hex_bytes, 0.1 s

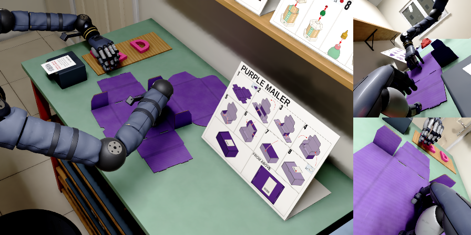R -102 1165 1311, 1 100 1, -35 -1 94, 41, tips 15 7 124, 15 82 125, 6 43 74, -10 40 66, -21 39 59. L -278 1132 1565, 35 82 -46, -49 57 66, 24, tips 15 -28 124, 21 -66 126, 4 -66 125, -13 -67 121, -28 -69 109. Base. Camera 1182, 0 67 75, 100 1 0

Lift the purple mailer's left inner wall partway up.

80080080080080080097A7F88107FD800800800800800800800800800800800800800800800800800800C12800800800800800800800800800800800800800800800800800800
